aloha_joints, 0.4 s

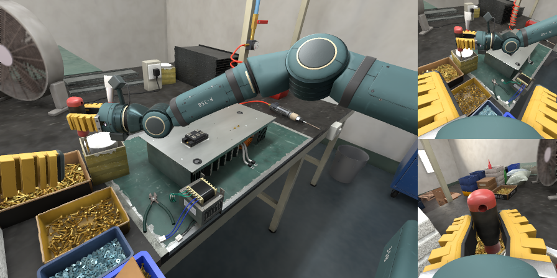R joints -5 79 23 60 137 27 -6, 807 165 219, 76 65 -6, 65 -76 -2, 29. L joints 37 22 8 109 68 55 45, 559 299 309, 59 -73 -34, -78 -63 -2, 87. Torso joints 115. Camera 271 278 467, 58 -62 -53, -69 -72 7
[0.653, 0.377, 0.135, 1.910, 1.182, 0.965, 0.778, 1.00, -0.085, 1.371, 0.400, 1.043, 2.393, 0.472, -0.107, 0.33, 0.115]

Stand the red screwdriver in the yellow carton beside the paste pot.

[0.653, 0.376, 0.135, 1.910, 1.182, 0.965, 0.778, 1.00, -0.082, 1.391, 0.397, 1.032, 2.383, 0.482, -0.104, 0.06, 0.115]
